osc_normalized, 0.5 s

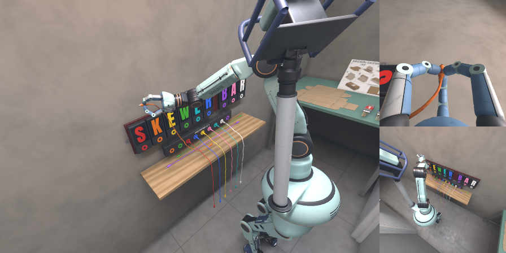R 492 450 1307, 43 90 9, 39 -27 88, 6, tips 0 -13 132, 9 4 132, -9 6 132. Base. Camera -243 711 1661, 68 -47 -56, -62 -78 -10

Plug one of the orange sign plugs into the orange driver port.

[0.023, -0.035, 0.648, 0.328, 0.043, -0.112, 0.84, 0.000, 0.000, 0.000, 0.000, 0.000, 0.000, 0.000, 0.000, 0.000, 0.000, 0.000, 0.000]
